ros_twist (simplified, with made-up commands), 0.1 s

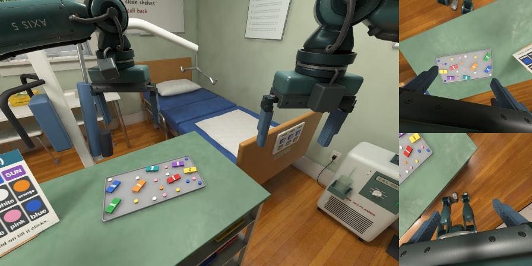R 376 -181 400, 0 0 -100, 0 -100 0, 110. L 482 164 391, 0 0 -100, 0 100 0, 110. Base. Head 0 33. Camera 119 -1 579, 84 0 -54, -1 -100 0

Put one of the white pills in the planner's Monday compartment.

right_twist: {linear: {x: 0.000, y: 0.000, z: 0.000}, angular: {x: 0.00, y: 0.00, z: 0.00}}
right_gripper: {position: 0.110}
left_twist: {linear: {x: 0.000, y: 0.000, z: 0.000}, angular: {x: 0.00, y: 0.00, z: 0.00}}
left_gripper: {position: 0.110}
cmd_vel: {linear: {x: 0.086, y: -0.103}, angular: {z: -0.23}}
head: {pan: 0.00, tilt: 0.00}
